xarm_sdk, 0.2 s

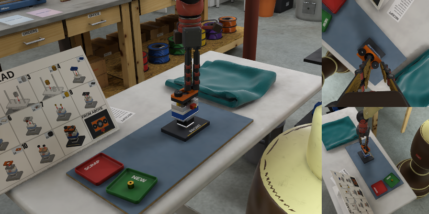R 550 -328 165, 1 1 -100, 67 -74 0, 32. Camera 4 551 631, 53 -70 -47, -81 -58 -6
arm.set_servo_cartesian([549.5, -327.8, 164.7, 180.0, -0.5, 42.2])
arm.set_gripper_position(208)

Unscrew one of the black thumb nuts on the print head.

arm.set_servo_cartesian([549.4, -328.5, 164.6, 180.1, -0.5, 11.7])
